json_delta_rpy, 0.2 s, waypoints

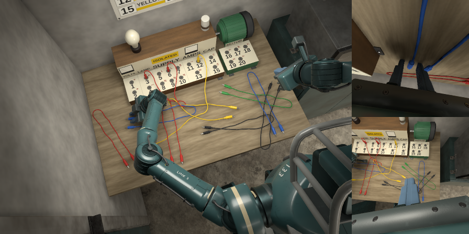R 400 -41 1260, 53 8 -84, 26 -96 7, 0. L 562 475 876, 10 64 -77, -99 15 0, 28. Base. Camera 80 329 2051, 34 -3 -94, -30 -95 -8

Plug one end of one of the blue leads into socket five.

{"right": {"position": {"x": -0.5, "y": -0.5, "z": -1.3}}, "left": {"position": {"x": 0.0, "y": 0.0, "z": -2.7}, "rotation": {"roll": -0.4, "pitch": 0.2, "yaw": -0.5}}, "base": {"forward": -0.2, "left": 0.2, "turn_left": 0.0}}
